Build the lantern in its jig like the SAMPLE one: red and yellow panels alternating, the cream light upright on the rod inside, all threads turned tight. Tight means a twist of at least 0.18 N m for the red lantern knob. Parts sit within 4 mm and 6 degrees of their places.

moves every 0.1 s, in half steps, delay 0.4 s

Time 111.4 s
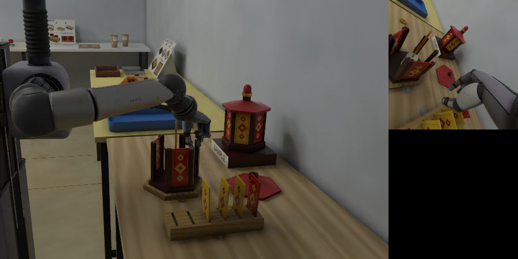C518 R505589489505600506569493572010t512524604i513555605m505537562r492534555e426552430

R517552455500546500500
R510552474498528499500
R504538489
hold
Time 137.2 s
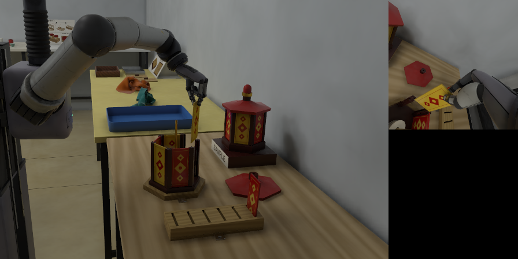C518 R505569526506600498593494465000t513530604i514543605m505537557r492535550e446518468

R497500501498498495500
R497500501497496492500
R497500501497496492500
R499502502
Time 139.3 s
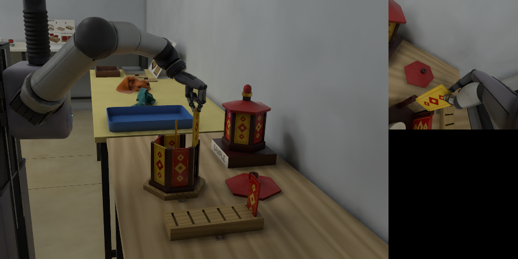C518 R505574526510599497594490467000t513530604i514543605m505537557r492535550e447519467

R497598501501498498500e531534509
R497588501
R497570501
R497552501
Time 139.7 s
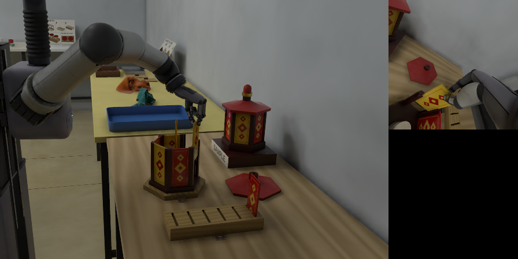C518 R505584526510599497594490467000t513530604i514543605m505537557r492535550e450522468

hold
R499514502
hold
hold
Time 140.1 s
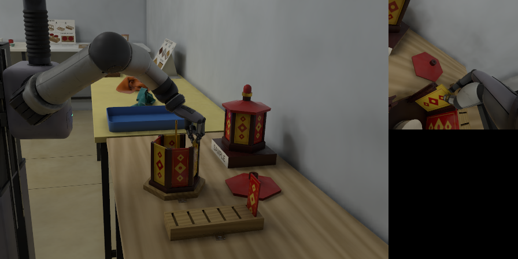C518 R505599526510599497594489467000t513530604i514543605m505537557r492535550e454527469

hold
Rt500503499
R499496502t500501500i500499500
R497486501t500499500i500501500
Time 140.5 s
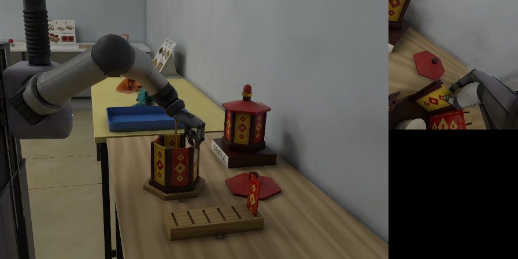C518 R505602526510599497594489467000t513530604i514543605m505537557r492535550e455528470

R497472501t500498500i500502500
R500446500t500497500i499503500
R505424493500498500500t500496500i499506500e474478477
R529414468499488502500t500493500i498517501m500500503r500499502e465488450
R555420435499478502500t500499500i499508500m500499504r500499503e460506425
R582450403499466502500t500497500i499508499m500499504r500499504
R598482383499460502500t500501500i500501499m500500502
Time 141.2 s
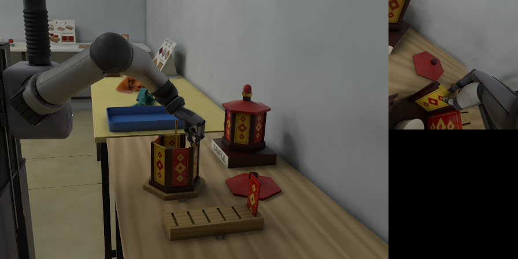C518 R505599526510599497594489467000t512527605i514543605m505537557r492535550e454527470

R608506374499456502500i500503500m500500502r500500502
R611518371500454500500i500502500
R612522369500454500500e493560450
R609526370498456499500e505564465
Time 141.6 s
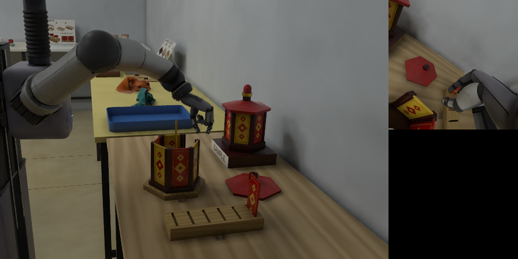C518 R512587519509600498597490476008t512523605i513552606m505536560r492534553e449526460

R598534383498460499500t500499500
R581546400499466497500
R555554433499476497500
R532556461
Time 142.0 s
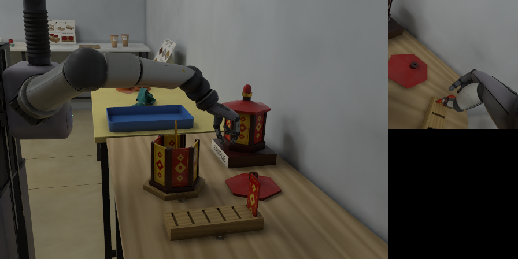C518 R526588502508600500600492497009t512524605i513555606m505536562r492534555e446535449

R513542483
hold
hold
hold
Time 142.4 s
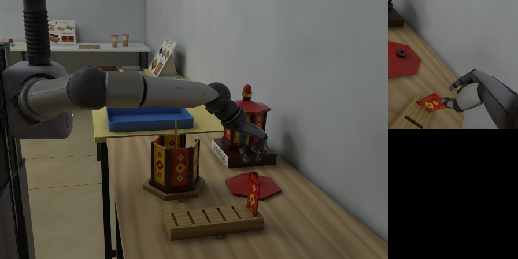C518 R543595483507600502598493519010t512523605i513555606m505536562r492534555e448544448

hold
hold
R497514501
R497530501
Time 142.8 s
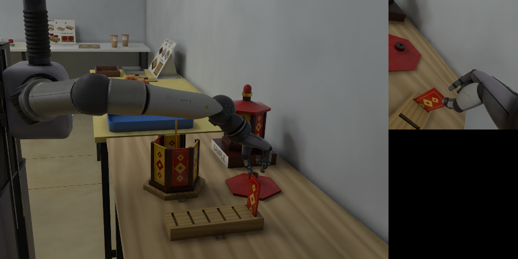C518 R544600481508600502597492521011t512523605i513555606m505536562r492534555e450546448

R497538501
R499534502t500505500i500495500
R499522504t500506500
R497512501i500494500
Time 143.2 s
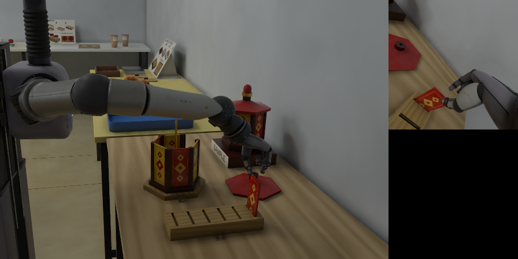C518 R544602481508600502597492521011t512523605i513555606m505536562r492534555e450546448

R497506501t500505500i501494500
Rt500505500i501494500
Rt500505500i501494500
Rt500505500i500495499
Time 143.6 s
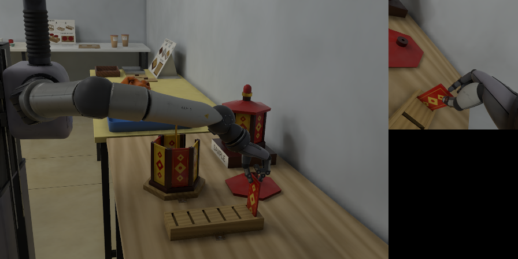C518 R544607481508600502597492521004t512527605i513551606m505536562r492534555e450548448

Rt500502499i500497499
Rt501506498i501493498m500500499
Rt501510496i502489496m500500497r500500498
Rt501512496i502487495
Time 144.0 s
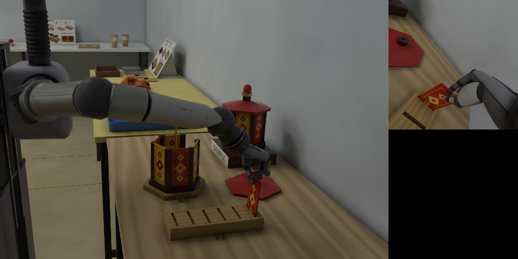C518 R544608480508600502597492521000t512531605i514546606m505536562r492534555e450548448

R499494502t501510496i502489495m500500497r500500497
R499476502t501510497i502491497m500500497
R499450504t501508497i501492497r500500498
R497416503t501507498i501493498m500500497r500500498
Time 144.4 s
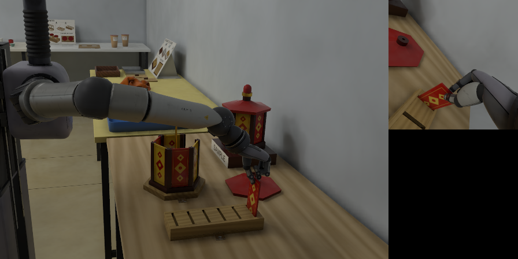C518 R544608480508600502597492521000t512532604i514544606m505537560r492534554e450548448

R494390504r500500498e486470497
R485368518500496500500t501506498i501493498r500501498e484464498
R472362539500492500500e481460499
R450376569500484500500i501494498e477458498
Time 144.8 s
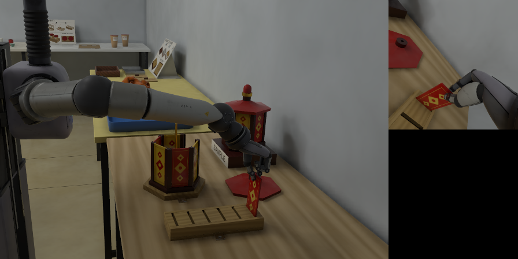C518 R545605480508600502597492521000t512533604i514545606m505537557r492534552e450547448

R430398595500478500500m500500501e478462496
R415422616500474500500r500500501
R407440625500472500500i501496499
R405450631500470500500
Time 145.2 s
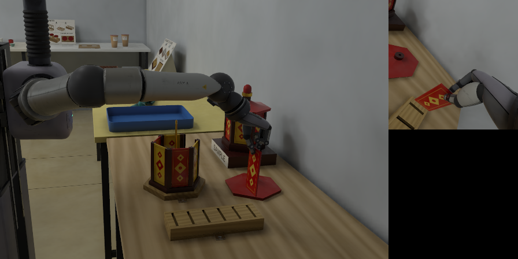C518 R542585483508600502597492523000t512532605i514544606m506537556r492535549e448542448

R403454632499470502500t501507498
R402456634499470502500e497468520
R402456634499470502500
R403456632500470500500
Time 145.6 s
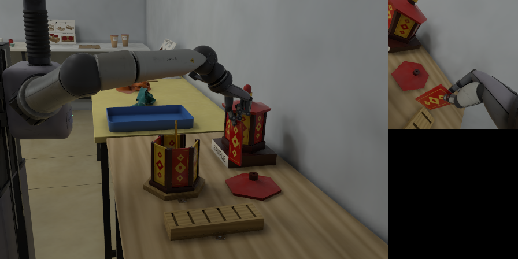C518 R530573501508600503593491536000t512531605i514543605m505537556r492535550e444536447

R406462629500470500500
R415482617500472500500
R428506599502476501500e514482531
R451530567e514496518
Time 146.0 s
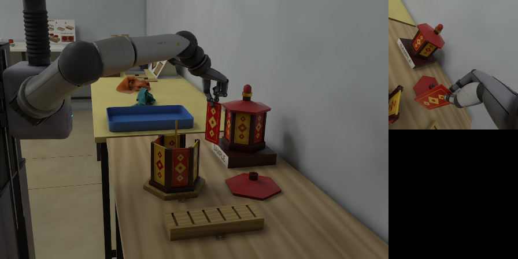C518 R515566521507600504586492551000t512531605i514544606m505537556r492535550e443530450

R473542537
R487536517
hold
hold
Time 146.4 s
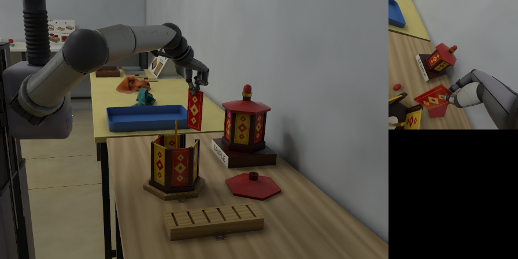C518 R502563538506600505578492562000t512531605i514544606m505537556r492535550e444525456

hold
hold
hold
R499500502501506498500
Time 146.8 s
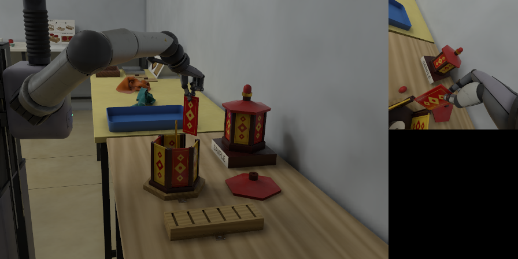C518 R500568541506600506576492564000t512531605i514544606m505537556r492535550e446525457

R501500503503514497500
R501502503
R499502502
R499506502
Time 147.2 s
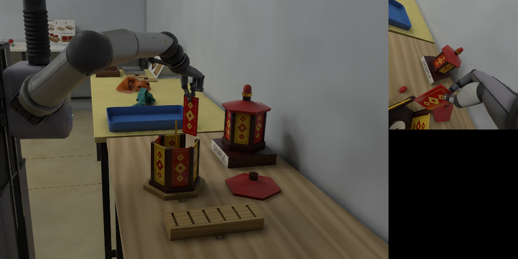C518 R500569541506600506576492564000t512531605i514544606m505537556r492535550e446526457

R499510502500502500500t502506499i500496499m500500501
R499512502
R497514501
R497514501
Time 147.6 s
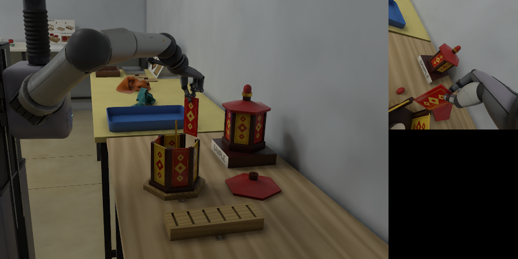C518 R501569542508599507580490559000t512531605i514544606m505537556r492535550e445525457

R497514501
R499498502
hold
hold
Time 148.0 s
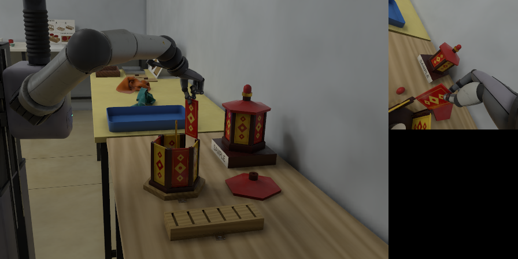C518 R501571542508599507580490559000t513531605i514544606m505537557r492535550e445525457

hold
hold
hold
R497492501497492501500
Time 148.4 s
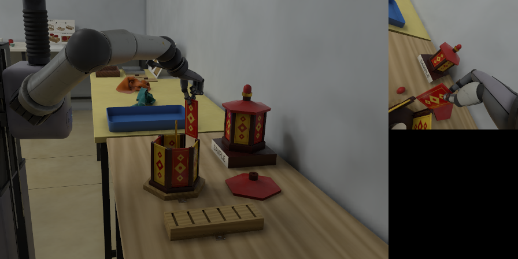C518 R501571541508599507580490559000t513531605i514544606m505537557r492535550e445525457

R497486501497484503500
R497486501497484503500
hold
hold
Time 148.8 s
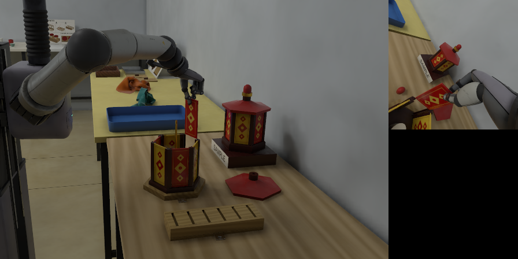C518 R501571541508599507580490559000t513531605i514544606m505537557r492535550e445525457

hold
hold
hold
R499502502498498499500
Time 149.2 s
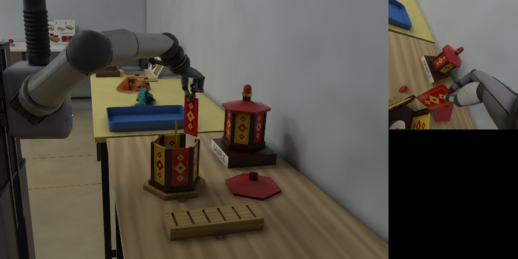C518 R500569541506600506576492564000t513531605i514544606m505537557r492535550e446525457

R500504504t501507498
R500508504497498501500
R500510504
R499512502
R499512502
R497512501
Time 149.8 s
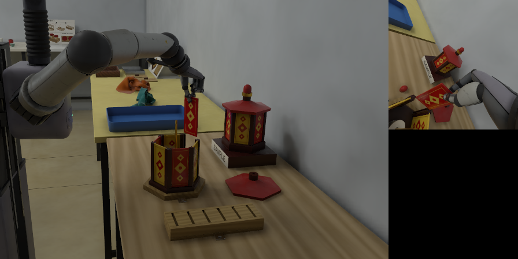C518 R500570541506600505575492565000t513531605i514544606m505537557r492535550e446525457

R497512501
hold
R499506502
hold
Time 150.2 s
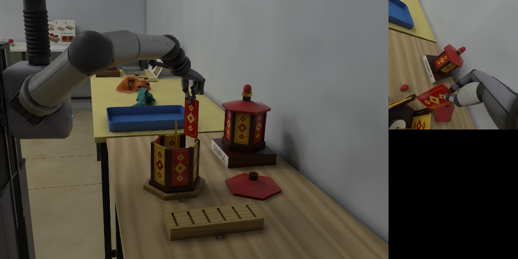C518 R501571542505600505575493566000t513532605i514544606m505537557r492535550e446526458

hold
hold
hold
R497514503t500507498
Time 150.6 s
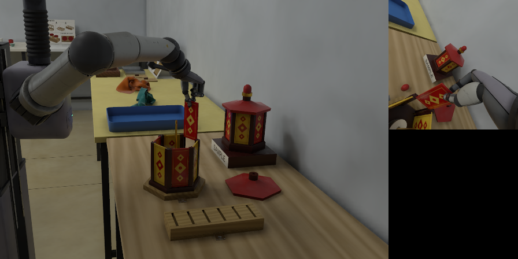C518 R501573541505600505575493566000t513532605i514544606m505537557r492535550e446526457

R497532503
R497560501
R499578502e516524497
R499594502
R499600502
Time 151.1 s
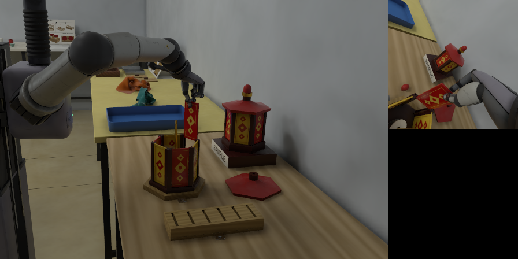C518 R501573541505600505575493566000t513532605i514544606m505537557r492535550e447526457

R497596501
R497588501
R497570501
R497552501
